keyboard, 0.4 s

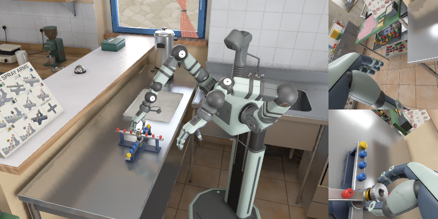R -144 877 1333, 2 100 1, -81 2 -59, 38, tips 13 15 104, 21 65 105, 6 66 106, -8 36 47. L 102 651 903, 0 100 0, 90 0 43, 81, tips 13 10 103, 18 -89 104, 3 -89 105, -11 -90 102. Base. Camera 1005, 0 49 87, 100 0 0

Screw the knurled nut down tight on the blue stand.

R> a1 r1 k1 q47 x1 index -1 -2 0 middle -1 -2 0 ring 0 -2 6 L> w1
